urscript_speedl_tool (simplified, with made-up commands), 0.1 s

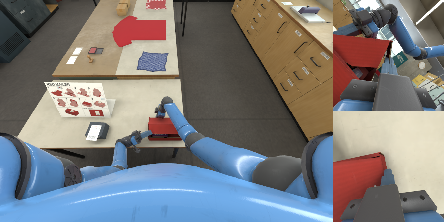R -71 846 432, -34 94 1, 2 0 100, 0. L -111 770 276, 91 -31 27, -1 -69 -73, 2. Base. Head 0 60. Camera 1719, 0 87 50, 100 0 0

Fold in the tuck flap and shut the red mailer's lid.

right: speedl(in_tool([0.003, 0.002, 0.001, 0.00, 0.00, 0.00]), a=5)
right: rq_move(255)
left: speedl(in_tool([0.000, 0.000, 0.000, 0.00, 0.00, 0.00]), a=5)
left: rq_move(254)
set_base([0.000, 0.000, 0.00])
set_head([0.00, 0.00])
